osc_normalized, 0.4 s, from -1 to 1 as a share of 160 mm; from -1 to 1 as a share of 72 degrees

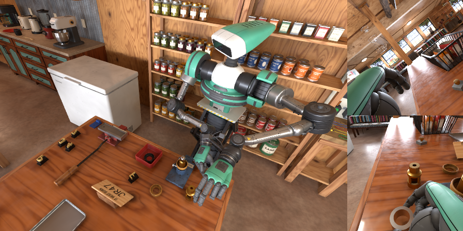R 431 188 47, 11 61 -79, 98 -18 0, 25, tips 15 18 124, 14 71 125, 7 44 67, -10 40 59, -21 40 54. L 657 251 242, 58 3 -81, -81 -4 -58, 46, tips 15 -16 124, 24 -77 125, 6 -77 125, -10 -40 66, -22 -39 59. Base. Camera 944 328 794, -62 -47 -62, -64 77 6

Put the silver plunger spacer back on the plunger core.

[0.058, -0.291, 0.410, 0.000, 0.000, -0.050, 0.79, 0.000, 0.000, 0.000, 0.000, 0.000, 0.000, 0.000, 0.003, -0.012, 0.000, 0.003, -0.008, -0.002, 0.008, -0.015, 0.000, 0.000, 0.000, 0.000, 0.000, 0.000, 0.05, 0.000, 0.000, 0.000, 0.000, 0.000, 0.000, 0.000, 0.000, 0.000, 0.000, 0.000, 0.000, 0.000, 0.000, 0.000, 0.000, 0.000, 0.000]
